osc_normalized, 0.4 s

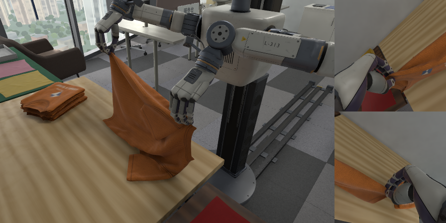R 496 -244 1103, 0 0 -100, 100 -5 0, 0, tips 17 43 123, 21 58 126, 4 56 125, -12 51 122, -28 53 109. L 518 172 1028, 0 0 -100, -100 5 0, 2, tips 16 -44 122, 21 -60 125, 4 -61 124, -12 -57 122, -28 -59 109. Base. Camera 897 537 1387, -55 -63 -55, -75 66 0

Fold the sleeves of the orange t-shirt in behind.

[-0.133, 0.007, -0.101, 0.000, 0.000, 0.000, 1.00, 0.000, 0.000, 0.000, 0.000, 0.000, 0.000, 0.000, 0.000, 0.000, 0.000, 0.000, 0.000, 0.000, 0.000, 0.000, -0.127, 0.007, -0.104, 0.000, 0.000, 0.000, 1.00, 0.000, 0.000, 0.000, 0.000, 0.000, 0.000, 0.000, 0.000, 0.000, 0.000, 0.000, 0.000, 0.000, 0.000, 0.000, 0.000, 0.000, 0.000]
